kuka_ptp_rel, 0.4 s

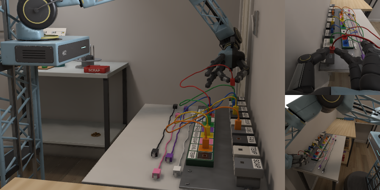R joints -21 68 22 67 117 -99 62, 769 212 133, 0 -86 -51, -100 3 -5, 12, tips 0 -21 176, 30 95 176, 0 15 178, -30 95 176. Torso joints 597. Base. Camera 673 -1274 394, -17 96 -22, 98 18 0

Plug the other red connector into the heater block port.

PTP_REL {A1 -0.28, A2 1.44, A3 -0.29, A4 -1.04, A5 -0.23, A6 0.17, A7 0.12}
GRIP(0.4)
SET_thumb({thumb_x 0.0, thumb_y -5.6, thumb_z 2.7})
SET_index({index_x 0.0, index_y -1.4, index_z 0.2})
SET_middle({middle_x 0.0, middle_y 9.8, middle_z 4.8})
